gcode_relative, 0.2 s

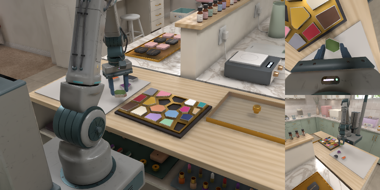R 429 173 59, 0 0 -100, -87 49 0, 49. Camera -381 -544 609, 71 53 -47, 57 -82 -5

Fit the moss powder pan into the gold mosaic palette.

G91 G1 X13.0 Y-54.0 Z-0.3 A0.3 B-0.1 C12.8 S39.4
